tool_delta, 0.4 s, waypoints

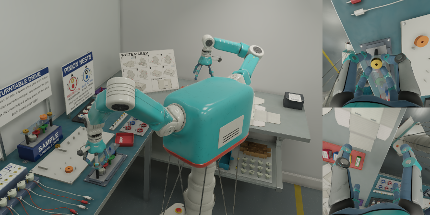R 292 682 1756, -2 100 0, -71 -1 -70, 126, tips 0 -73 123, 72 0 123, 0 72 123, -72 0 123. L -244 840 1058, 0 100 -1, -97 0 -23, 33, tips 0 23 123, 23 0 123, 0 -23 123, -23 0 123. Base. Camera 925, 2 46 89, 100 -5 0

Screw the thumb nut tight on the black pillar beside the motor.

R500500500 L500500500500500413492t500496500i496500500m500504500r504500500 B500500500
